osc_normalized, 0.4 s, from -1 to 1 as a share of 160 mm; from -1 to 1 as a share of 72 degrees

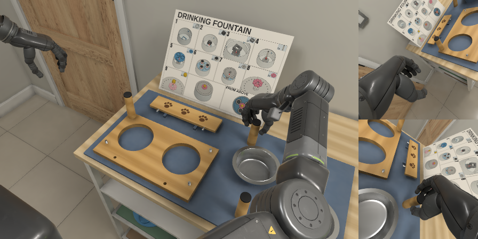R 642 -240 90, 0 0 -100, 34 94 0, 33, tips 15 23 124, 21 72 125, 4 70 125, -12 69 122, -28 76 110. L 441 351 215, -1 0 -100, -87 50 0, 46, tips 15 -16 124, 21 -77 125, 4 -78 125, -12 -78 122, -27 -80 109. Base. Camera 64 -334 681, 59 37 -71, 51 -86 -2

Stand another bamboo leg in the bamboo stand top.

[-0.003, 0.002, -0.010, -0.005, -0.003, -0.007, 0.55, 0.001, 0.033, 0.000, 0.000, -0.030, 0.000, 0.000, -0.038, 0.000, 0.000, -0.047, 0.000, -0.001, -0.032, 0.000, 0.000, 0.000, 0.000, 0.000, 0.000, 0.000, 0.04, 0.000, 0.000, 0.000, 0.000, 0.000, 0.000, 0.000, 0.000, 0.000, 0.000, 0.000, 0.000, 0.000, 0.000, 0.000, 0.000, 0.000, 0.000]
